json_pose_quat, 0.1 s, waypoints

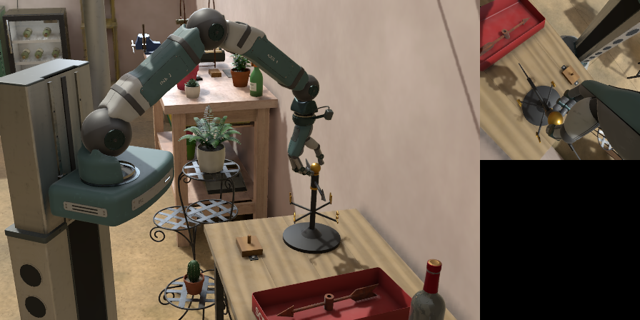R 452 456 242, 46 39 -80, -61 -51 -60, 26, tips 15 26 124, 24 67 125, 6 68 125. Base. Camera 776 -1085 897, -31 87 -38, 94 34 0
{"arm": {"position": [0.452, 0.456, 0.242], "rotation": [0.287, -0.859, 0.402, -0.134], "gripper": 0.026, "thumb": [0.015, 0.026, 0.124], "index": [0.024, 0.067, 0.125], "middle": [0.006, 0.068, 0.125]}, "base": [0.000, 0.000, 0.000]}

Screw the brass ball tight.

{"arm": {"position": [0.453, 0.456, 0.242], "rotation": [0.286, -0.856, 0.409, -0.137], "gripper": 0.023, "thumb": [0.015, 0.028, 0.124], "index": [0.024, 0.065, 0.125], "middle": [0.006, 0.066, 0.125]}, "base": [0.001, 0.000, 0.000]}
